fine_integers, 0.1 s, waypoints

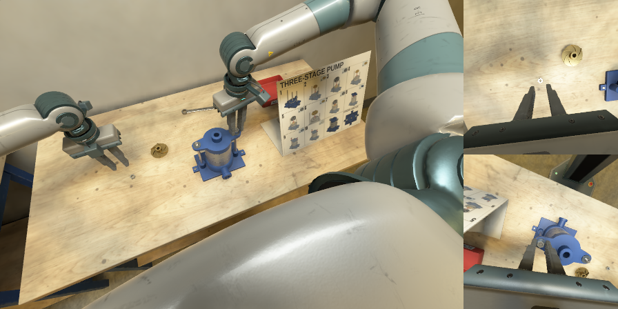R 457 -229 182, 0 0 -100, -12 99 0, 23. L 559 169 108, 0 0 -100, -10 -100 0, 30. Base. Head -28 60. Camera 116 -32 690, 44 -24 -86, -47 -88 0
45703,-22917,18176,1928,-31340,-11,2323,55923,16902,10834,31348,-1516,-29,3022,0,0,0,-4852,10413

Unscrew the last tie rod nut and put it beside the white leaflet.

45591,-22949,18091,-8246,-30290,-20,2322,55892,16890,10751,31350,-1520,-32,3022,56,-6,5,-4723,10327
